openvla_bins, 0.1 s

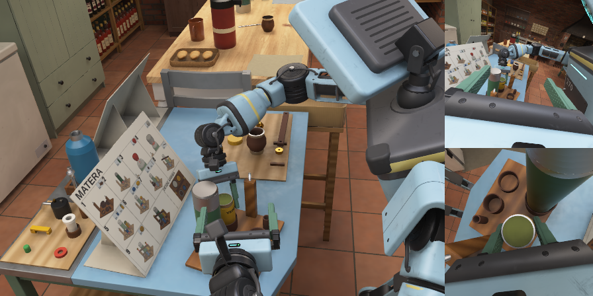R 7 168 1194, 21 97 7, -96 22 -20, 57. L 27 117 753, 5 -51 86, 99 -8 -11, 110. Base. Camera 909, -8 -82 -57

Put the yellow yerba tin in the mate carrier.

128 128 128 128 128 128 106 128 128 128 128 128 128 255 128 128 128
